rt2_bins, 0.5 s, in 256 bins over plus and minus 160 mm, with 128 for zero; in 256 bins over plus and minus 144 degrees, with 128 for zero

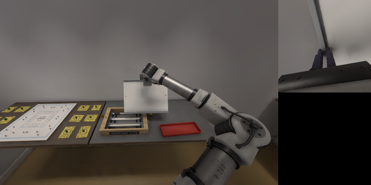R 868 -38 311, 83 4 -55, -55 -3 -83, 12. Base. Camera 260 1 590, 84 1 -54, 1 -100 0

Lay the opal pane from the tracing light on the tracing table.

0 167 51 139 128 121 128 255 128 128 128
